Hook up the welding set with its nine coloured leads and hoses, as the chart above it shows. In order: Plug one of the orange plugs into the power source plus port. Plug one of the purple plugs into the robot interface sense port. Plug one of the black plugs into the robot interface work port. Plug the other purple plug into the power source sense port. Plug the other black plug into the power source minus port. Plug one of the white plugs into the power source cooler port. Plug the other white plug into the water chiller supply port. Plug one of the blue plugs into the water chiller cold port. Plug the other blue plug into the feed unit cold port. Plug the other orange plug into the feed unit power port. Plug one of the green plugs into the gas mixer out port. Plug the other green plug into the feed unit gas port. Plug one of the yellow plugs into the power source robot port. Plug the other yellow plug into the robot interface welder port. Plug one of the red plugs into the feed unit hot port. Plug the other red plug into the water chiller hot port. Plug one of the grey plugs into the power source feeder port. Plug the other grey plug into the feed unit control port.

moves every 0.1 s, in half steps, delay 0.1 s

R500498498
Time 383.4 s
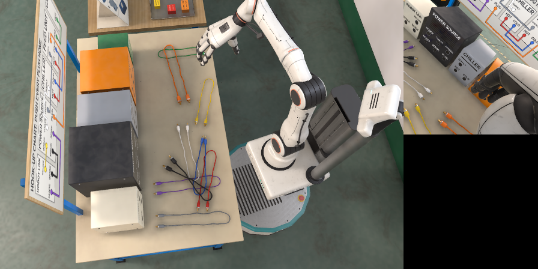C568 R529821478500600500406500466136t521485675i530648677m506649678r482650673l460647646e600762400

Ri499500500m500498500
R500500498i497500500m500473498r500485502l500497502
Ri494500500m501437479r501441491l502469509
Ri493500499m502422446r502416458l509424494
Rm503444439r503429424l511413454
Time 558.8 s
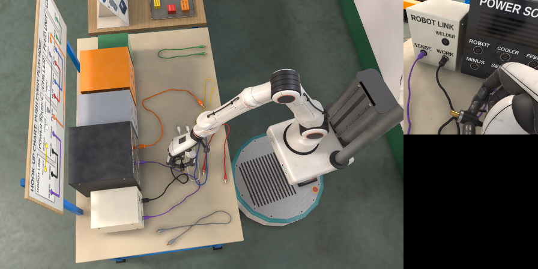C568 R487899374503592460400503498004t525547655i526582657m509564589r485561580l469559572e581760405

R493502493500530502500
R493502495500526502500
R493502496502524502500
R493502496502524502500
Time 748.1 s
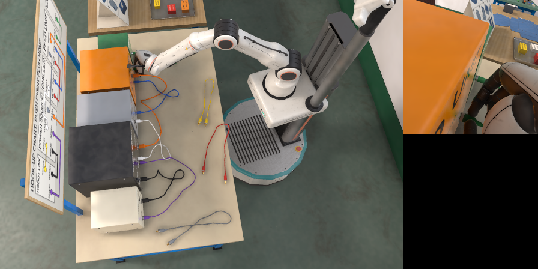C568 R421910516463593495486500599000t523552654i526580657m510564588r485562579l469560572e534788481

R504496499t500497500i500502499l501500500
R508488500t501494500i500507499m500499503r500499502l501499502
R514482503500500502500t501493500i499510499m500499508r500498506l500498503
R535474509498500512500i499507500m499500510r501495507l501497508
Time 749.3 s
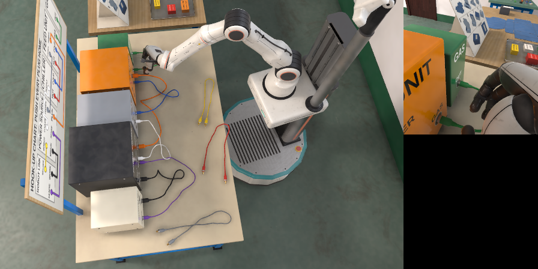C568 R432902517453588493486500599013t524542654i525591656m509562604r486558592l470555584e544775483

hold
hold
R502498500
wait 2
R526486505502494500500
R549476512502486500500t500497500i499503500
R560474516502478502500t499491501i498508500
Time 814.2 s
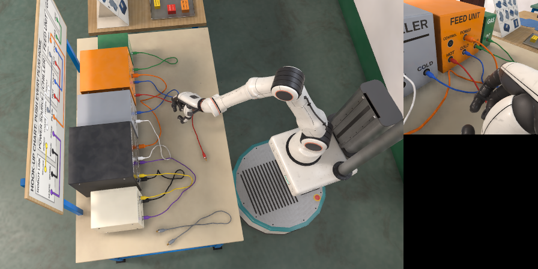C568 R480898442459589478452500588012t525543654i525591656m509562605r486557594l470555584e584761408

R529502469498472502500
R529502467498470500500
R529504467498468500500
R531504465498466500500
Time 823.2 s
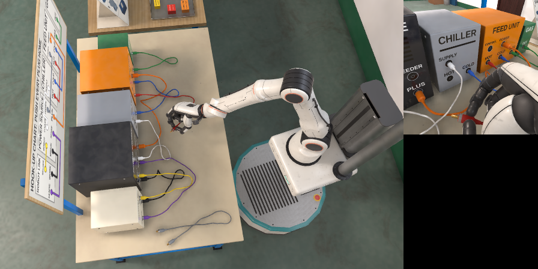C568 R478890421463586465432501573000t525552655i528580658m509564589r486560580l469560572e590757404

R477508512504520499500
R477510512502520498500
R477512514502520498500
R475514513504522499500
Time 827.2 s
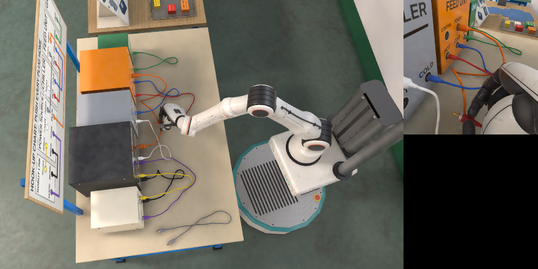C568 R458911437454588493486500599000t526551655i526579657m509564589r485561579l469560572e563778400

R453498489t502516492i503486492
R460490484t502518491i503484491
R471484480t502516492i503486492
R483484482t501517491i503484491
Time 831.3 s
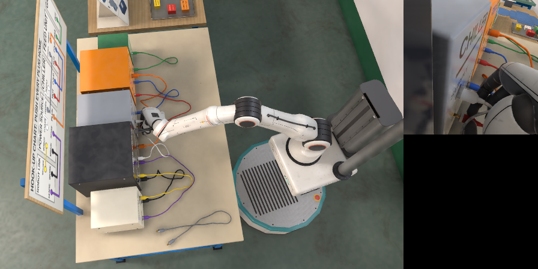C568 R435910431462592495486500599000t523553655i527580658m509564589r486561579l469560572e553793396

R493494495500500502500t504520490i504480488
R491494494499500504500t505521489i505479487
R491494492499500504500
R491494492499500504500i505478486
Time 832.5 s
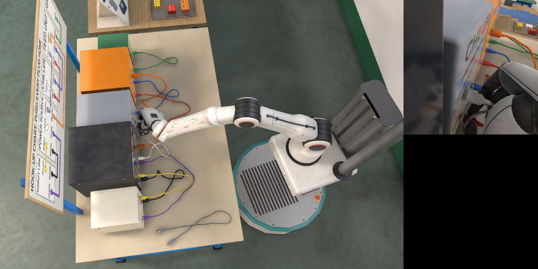C568 R432910430459591494487501599000t523553655i526580658m509564589r486562579l469560572e552795396

hold
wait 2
R502498500500500500500
hold
hold
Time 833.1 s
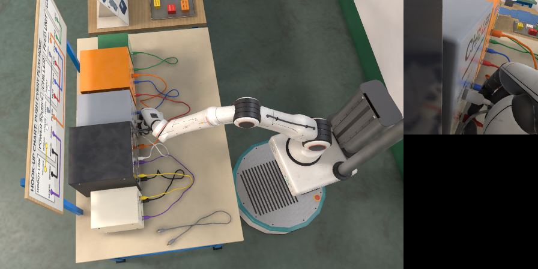C568 R432910430459591494487501599000t523552655i526580658m509564589r486562579l469560572e552794396

hold
Rt504520489i504480487m500500501r499499500l501499501
R504498501t503511493i503489492m500499506r500499502l502497503
Rt502498499i500503497m500498512r500498507l501497508
R504498499t501492501i498509499m500500511r500497512
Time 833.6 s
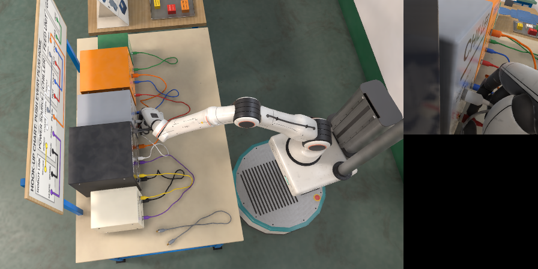C568 R432910430459591494487501599000t524552655i527580657m509563592r486560581l470558574e552794396

Rt501491501i498511500m500500510r500497510l500499505
Rt500491500i498508501m499500506l500500502
R502500500500500498500t500494499i499502500m499500507r500500503l500500502
Rm499500506r500500502l500500502
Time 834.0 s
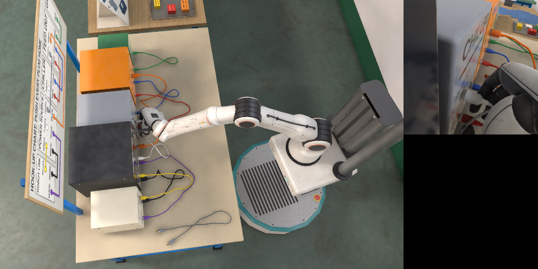C568 R433910430459591494487501599012t525543655i525590657m509562604r486557592l469556580e552794396

Rl501500502
Rl501500502
R502500498t500501500m500501501
R502506498l500499502
R502510498t500504501i501495500m500501498
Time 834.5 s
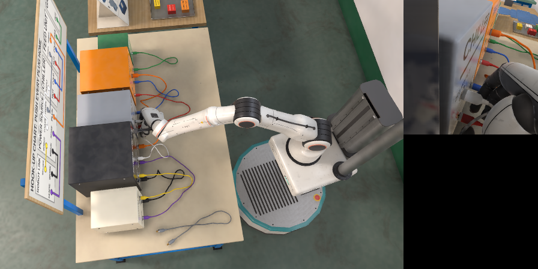C568 R433910430459591494487501599013t524541654i525590657m508561609r486557594l470556583e552794396

Rt500504501m500500497
Rt500504501i500495500l501500500
Rt500503500i500496500
Rt500502500
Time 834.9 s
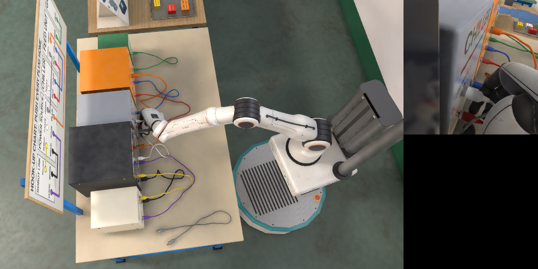C568 R433912430460591494487501599006t524546655i526586657m508562606r486557594l469555585e552795396

Rt500503500
Rt500499500i500498499
Rt501502499i501495498m500500497r500500498l500500498
Rt501505497i501492496m500499495r500500496l501500496
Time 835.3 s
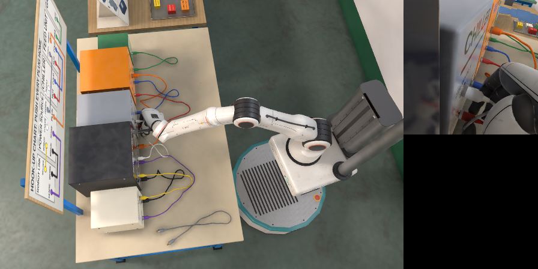C568 R433912430460591494487501599003t524549655i525584657m509561605r486557594l470555584e552795396

Rt501505498i501493497r500500496
Rt501508497i501491496m500500495r500500496l501501496
Rt502513495i503487494m500500495r500500496l501501496
Rt502515493i503485492r500500496
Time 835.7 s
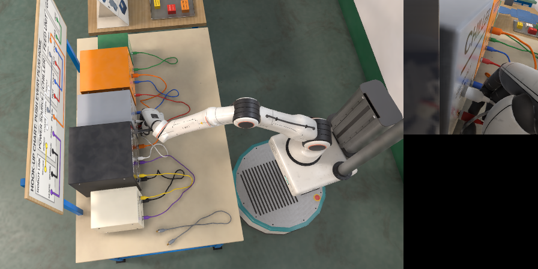C568 R433912430460591494487501599000t524550654i526581656m509561599r486557589l470556580e552795396

Rt502515493i503485492m500500496r500501496l500501497
Rm501500496r500501496l500501497
Rm501500496r500501496l500501497
Rm500501496r499501496l500501497
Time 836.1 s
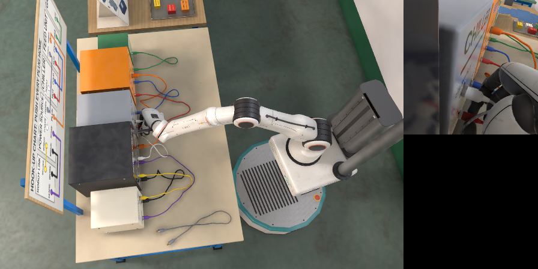C568 R433912430460591494487501599000t525551653i527581656m509561594r486557584l470557575e552795396

R500496498t502517492i503482490r499501497
R497496495t502518492i503481490m500502498r499502498l500501498
R493496493m500502498l500501499
R491496492r500502499
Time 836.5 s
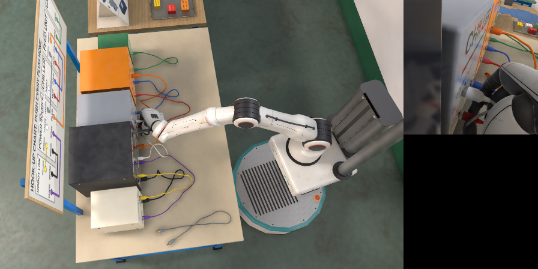C568 R433912430460591494487501599000t524551653i526581656m509562590r486559580l469559573e552795396

R487494491502500502500r500502499
R486494489
R486494489
R488494489500498500500
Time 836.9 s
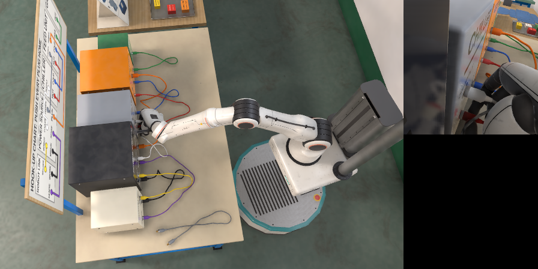C568 R432912430459591495488500599000t523552653i526581656m509564589r486561580l469559572e551796396

R500498498500500500500
R502498498
hold
hold
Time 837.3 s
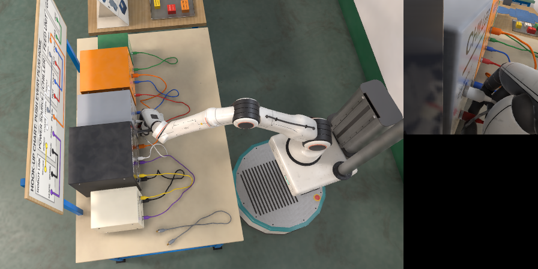C568 R432912430458591494488501599000t524552653i526581656m509564589r486561580l469559572e551796396

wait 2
R502496492500496500500
Rt502513494i503485492m500500502r500500502l501499502
R503496495t501502498i501497496m500499508r500499505l501498505
Rt500492501i499507499m500496512r500497512l501497510
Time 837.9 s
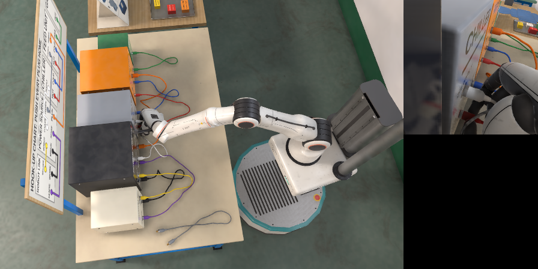C568 R432912430458591494487501599000t524552654i526581657m509564589r486561580l469559572e552795396

Rt500490502i499509500m500499508r500497510l501498506
R505494497t500489503i499508501m500498508l500499503
R508488500t500492501m500500506r500500503l500500502
R514482503i500501500m500501506r500500502
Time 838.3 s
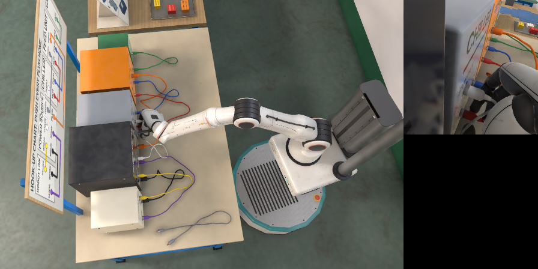C568 R432911429459591494486501599011t524544655i525590656m509561601r486557591l470556581e552795396

R538476512501498506500i500499500r500500502l500500502
R562472516500498510500l501500502
R563474512500498508500t500502500m500501500
R544480505t500503500m500500499
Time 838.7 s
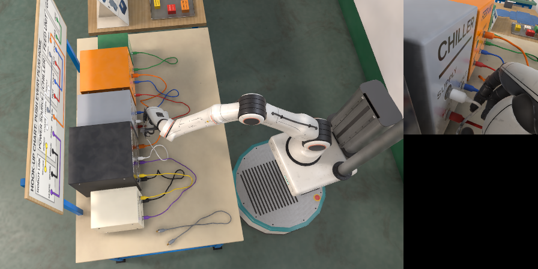C568 R440907431455589494485500599016t524539655i525591657m509562606r486557594l469556583e557786397

R522490502t500503500
R508498502l500499501
hold
hold
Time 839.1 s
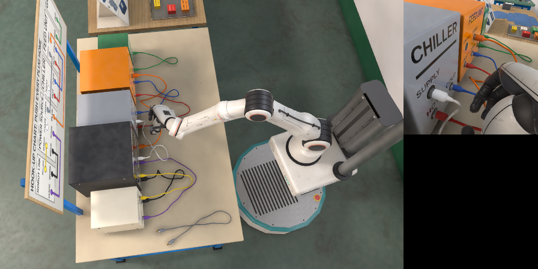C568 R445904431454588494485499599013t524542655i525591657m509562606r486557594l470556584e561781397

hold
hold
R524482491500498500500
R549466477500494500500
R571454451500490500500
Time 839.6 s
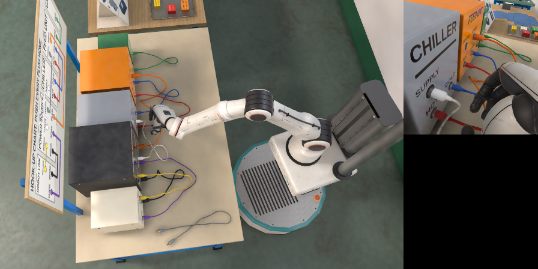C568 R447904431454589493484499599013t524542655i525591657m509562606r486557594l470555585e562779397

R582454429498488500500
R581458412498486500500
R578464405500486498500
R571472400500486498500
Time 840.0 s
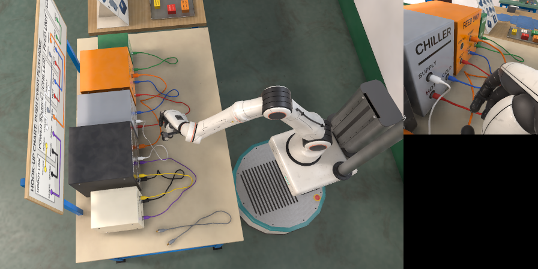C568 R463894416454588489476500597013t524542655i525591657m509562606r486557594l470555585e575765391

R568476395498486498500
R563480390498486498500
R557484387498486498500
R550490383498484498500
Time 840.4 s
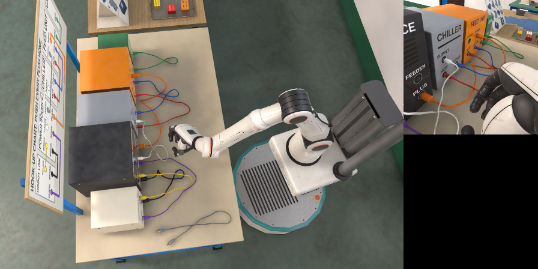C568 R477888394455588486468499595013t524542655i525591657m509562606r486557594l470555585e588757384

R546494381498484500500
R541500378498484500500
R537504377498484498500
R529510375498484498500
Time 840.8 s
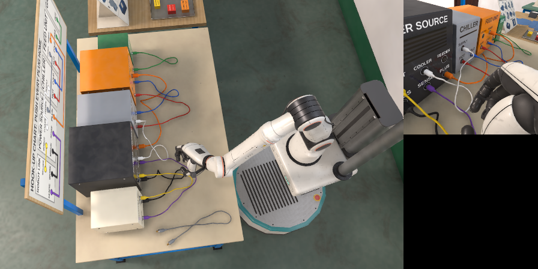C568 R486887368456588481458499591013t524542655i525591657m509562606r486557594l470555585e594755376

R522514378496484497500
R516520377496484499500
R510522378498486500500
R504528376498486500500
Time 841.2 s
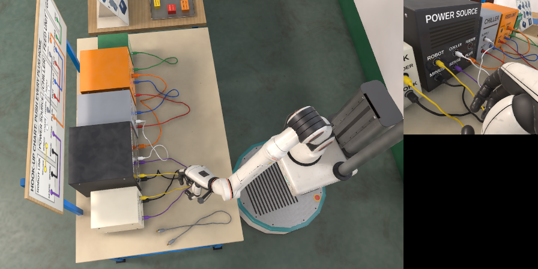C568 R491890341459588477449499586013t524542655i525591657m509562606r486557594l470555585e594757366

R500534378498486500500
R495540383498486500500
R488544387498486500500
R482548396496488499500
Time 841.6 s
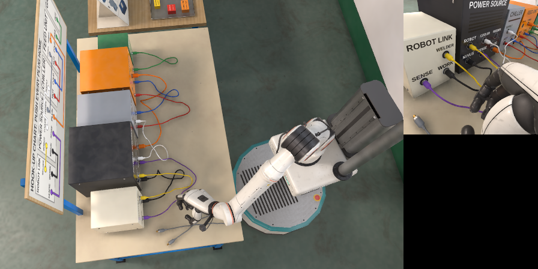C568 R490898314462589473441499581013t524542655i525591657m509562606r486557594l470555585e589766353

R479550410496490499500
R480546435
R485538460
R491520484498498502500
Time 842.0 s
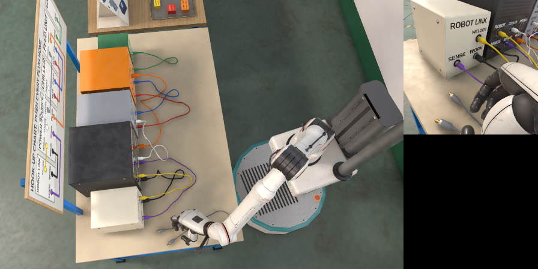C568 R486909294465589471437500577013t524542655i525591657m509562606r486557594l470555585e583779341

R496506497
hold
hold
hold
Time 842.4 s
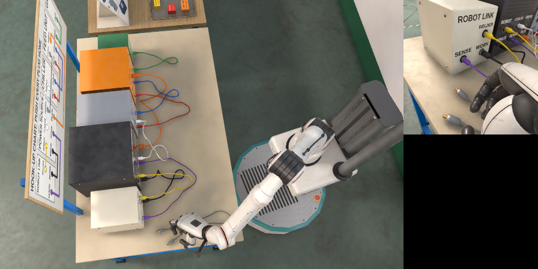C568 R484911292464588470436500577013t524542655i525591657m509562606r486557594l470555585e581782339

hold
R499498504
R499498506
hold
hold
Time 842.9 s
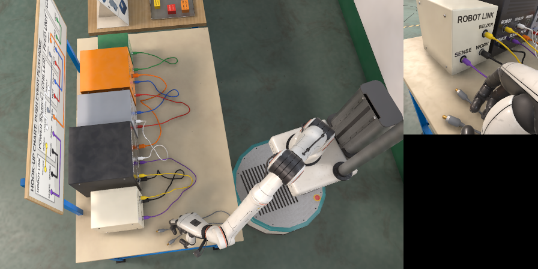C568 R484912292464588470436501577013t524542655i525591657m509562606r486557594l470555585e581782340

hold
R479520492500502500500
R460540484
R464544487500502500500
R481528492
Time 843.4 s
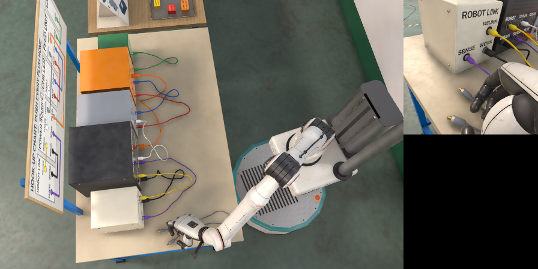C568 R480916291464589470437500577013t524542655i525591657m509562606r486557594l470555585e578787337

R495512497
hold
hold
hold
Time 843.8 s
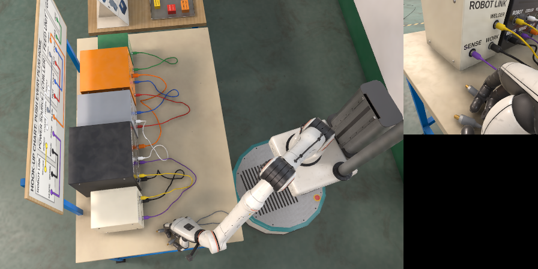C568 R477920289464588470437500578013t524542655i525591657m509562606r486557594l470555585e576792336

R502500502
R502502502
R502506502
R500508502
R500506502
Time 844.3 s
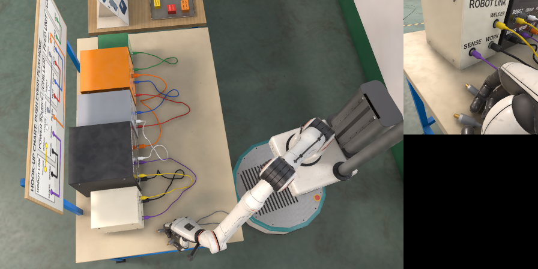C568 R477921289464588470437500578013t524542655i525591657m509562606r486557594l470555585e576792336

R502498502
R501498504
Ri500501500
hold
R502498502
hold
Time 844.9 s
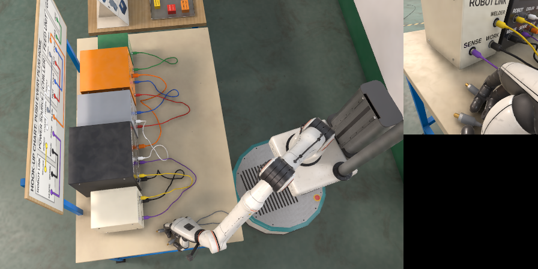C568 R477922289464588470437500578013t525542655i525591657m509562606r486557594l470555585e575792336

hold
R499494504497498505500t499505500i500495500
R501492504492496509500t500505500
R502494502495498507500i500495500
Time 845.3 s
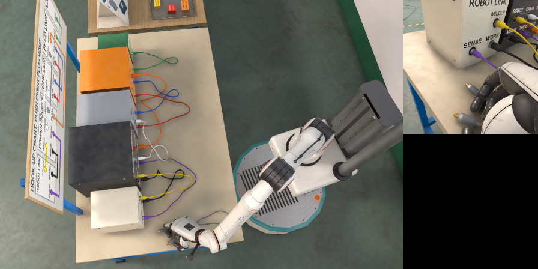C568 R477921289463588469436500577012t524543655i525591657m509562605r486557594l470555585e576792336

Rt500502500i500495500
Rt500502500
Rt500502500i500497500
Rt500500499i500497499l500500499
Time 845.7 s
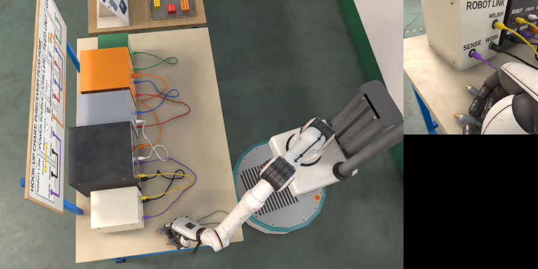C568 R477921289460586467436500577004t524548655i525584657m509561605r486557594l470555585e576791336

Rt501506497i502492497m500500497r500500497l500501497
Rt500504500i501495500m499500500r499500500l501500500
Rt500499500i500500501r500500501
R502496502t500504498i500496497m500500499r500500499l501500500
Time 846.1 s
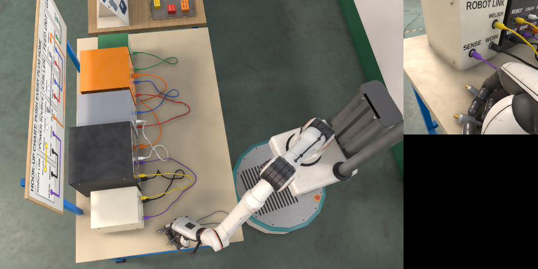C568 R477921289460586467436500577000t525550654i526581656m509561604r486557592l470556583e576791336

Rt501509495i501491494m500500495r500500496l501500496
Rt502511495i502490494
R500492502t501508497i501493497m500500495r500500496l501501496
R500486502m500500496r500500496l501501496
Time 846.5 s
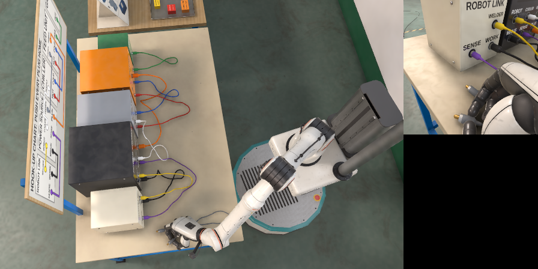C568 R477921289460586467436500577000t524550654i526580656m509561600r486557590l470555581e576791336

R502476502m500500496r500501496
R502468502m500500496r500501496l500501497
R502462502t501507497m500500496r500501496l500501497
R502462502m500500496r500501496l500501497
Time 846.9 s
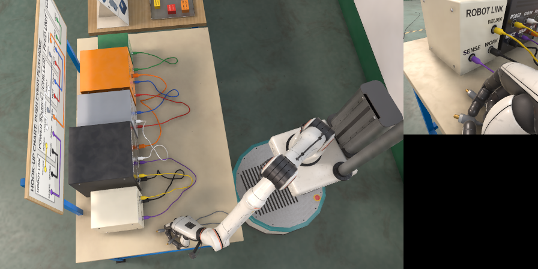C568 R477916289460586467436500577000t524550654i526581656m509562595r486557586l470557577e577788337

R500474502m500501496r499501496l500501497
hold
Rt501508497m500502498r499502498l500501498
Rt501507497l500501499
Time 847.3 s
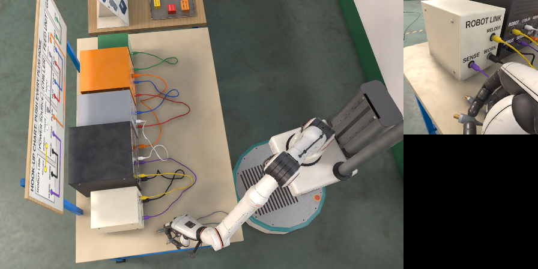C568 R477911289460586467436500577000t524550654i526581656m509562590r486558581l469558573e578785339

Rm500501499r500502499
Rr500502499
R502496500
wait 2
R502498502
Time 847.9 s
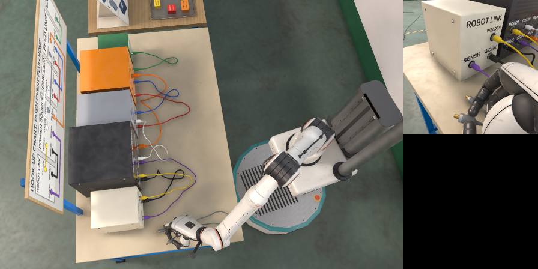C568 R477911289460586467436500577001t524550654i526581657m509564589r486561579l469559572e578785339

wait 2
R499474516500502500500t501508497i501492496
R497446536500506500500
R493426564500510500500t502510496i502490495
R491422586500514498500
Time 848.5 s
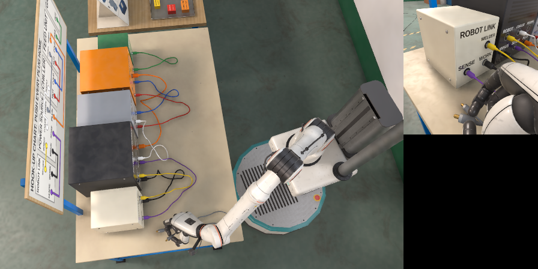C568 R476904294459586468438500579000t524550654i526581657m509564589r486561579l469559572e580781341

R486428601501516496500t502512495i503488494
R485436607500518498500t502514494i503486493
R484446613502518498500t502516492i503485491
R483450617502518498500t502518491i502483490
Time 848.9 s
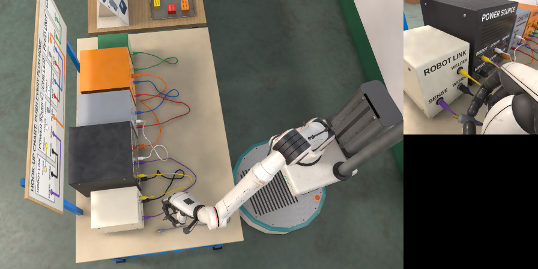C568 R474889316457586473448501585000t525551655i527580657m509564589r486561579l469559572e584769353

R482458623502518498500t503520489i503481488
R482466623502518498500i503481488
R482476621502516498500t503520490
R480482622502516498500
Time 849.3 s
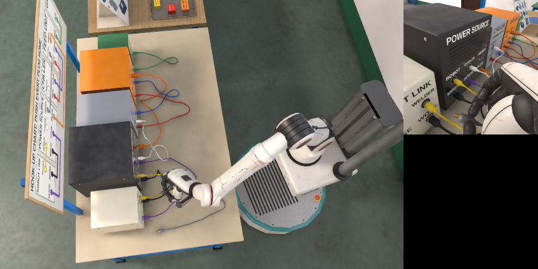C568 R470881342455587479459500591000t525551655i526580657m509564589r486561579l469559572e586763364

R477492624502518498500
R475498624502518498500
R474508621502518498500
R472514621502518498500
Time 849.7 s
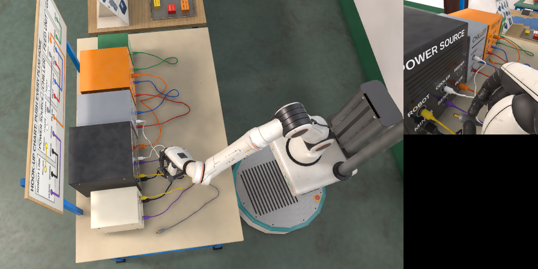C568 R466880365454587484468501595000t525551655i526580657m509564589r486561579l469559572e585761373

R468524618502518498500
R465532613502516500500
R460540600502514500500
R455542585502514500500
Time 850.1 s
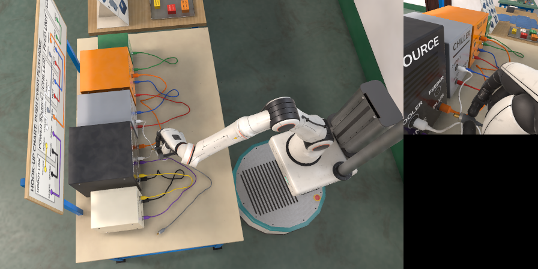C568 R458886394454588491481501598000t525551655i526580657m509564589r486561579l469559572e577765381

R454536556
R458526528
R476512509
hold
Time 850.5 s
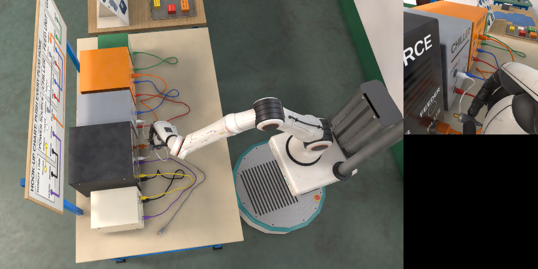C568 R448894405454589493486500599000t525551655i526580657m509564589r486561579l469559572e567773385

Rt503518491i504483490
Rt502514493i503487492m500501499r500501499l500501499
Rt501509496i500491495m500501498r500501498
R500498500m500500499r500501499
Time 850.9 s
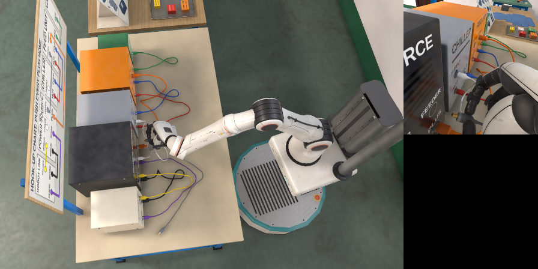C568 R448894405453588494486500599000t524551655i530580657m509564589r486562579l468560572e566774385

Rl501500500
Rr499500500
hold
R500498500
